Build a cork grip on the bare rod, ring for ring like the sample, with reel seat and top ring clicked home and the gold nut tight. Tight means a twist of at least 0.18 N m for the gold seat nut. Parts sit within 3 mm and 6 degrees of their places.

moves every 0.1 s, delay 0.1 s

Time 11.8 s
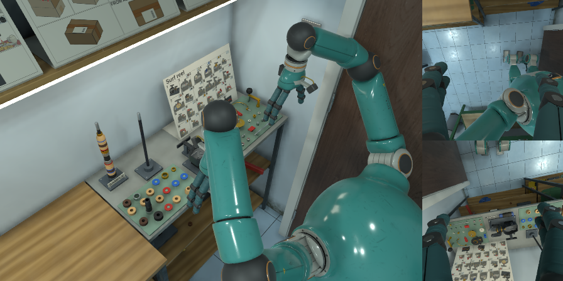C544 R562659445500600500424500435126t500425646i512574647m488574647e622637472 L510665375500600501576499565126t500575645i512426647m488426647e522645311

hold
B500501500
B501503500
B501506500
B502509500
B503512500
B503515500
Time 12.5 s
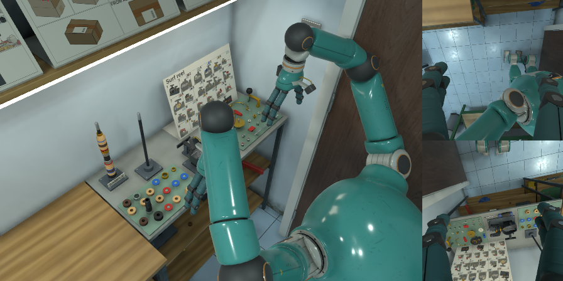C544 R560659444499600500424500435126t500425646i512574647m488574647e620637471 L508665374500600501576499565126t500575645i512426647m488426647e520645310

B504518500
B504521500
B505523499
B506525499
B506528500
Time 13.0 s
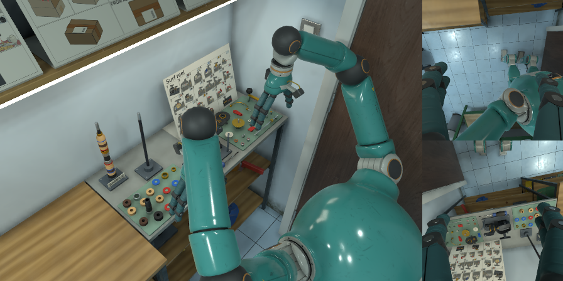C544 R551659439499600500424500435126t500425646i512574647m488574647e611637466 L498665369500600501576499565126t500575645i512426647m488426647e511645305

B506530500
B507531500
B507533500
B507534499
B508536499
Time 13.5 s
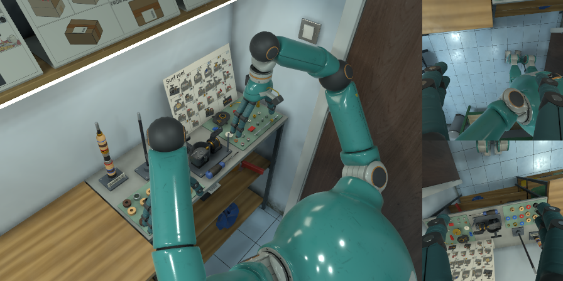C544 R536659431499600500424500435126t500425646i512574647m488574647e596637457 L483665361500600501576499565126t500575645i512426647m488426647e496645297

B508537500
B508538500
B508539499
B508539499
B508539500
